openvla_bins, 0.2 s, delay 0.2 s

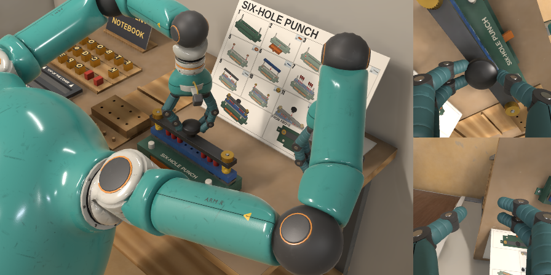R 211 56 1029, -1 77 64, -86 -32 39, 40, tips 0 -29 146, 12 28 146, -12 28 146. L -34 -29 1259, -1 77 64, -98 11 -14, 33, tips 0 26 144, 12 -24 146, -12 -25 146. Base. Camera 909, 1 -77 -64

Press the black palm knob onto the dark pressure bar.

128 128 128 128 128 128 82 128 128 128 128 128 128 128 128 128 128 128 128 128 128 128 38 128 128 128 128 128 128 128 128 128 128 128 128
